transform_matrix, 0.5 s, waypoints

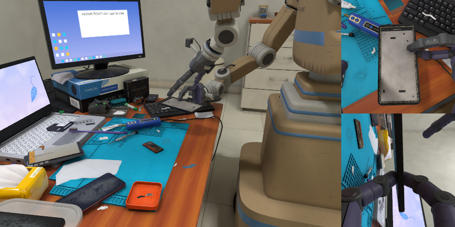R 488 81 99, 42 91 3, 7 -7 100, 0, tips 0 -7 145, 0 7 146. L 465 130 170, 54 -30 -79, -42 -90 6, 126, tips 0 74 146, 0 -72 147. Camera 298 945 421, 24 -89 -39, -97 -26 0
right matrix: -0.905 0.069 0.420 0.488 0.416 -0.070 0.907 0.081 0.092 0.995 0.035 0.099; gripper: 0.000; thumb: 0.000 -0.007 0.145; index: 0.000 0.007 0.146
left matrix: 0.730 -0.422 0.537 0.465 -0.302 -0.905 -0.300 0.130 0.613 0.056 -0.788 0.170; gripper: 0.126; thumb: 0.000 0.074 0.146; index: 0.000 -0.072 0.147

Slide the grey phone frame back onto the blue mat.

right matrix: -0.905 0.070 0.420 0.488 0.416 -0.072 0.907 0.081 0.093 0.995 0.036 0.100; gripper: 0.001; thumb: 0.000 0.018 0.130; index: 0.000 -0.030 0.119
left matrix: 0.731 -0.422 0.536 0.468 -0.305 -0.905 -0.297 0.128 0.610 0.054 -0.790 0.157; gripper: 0.107; thumb: 0.000 0.062 0.146; index: 0.000 -0.062 0.147
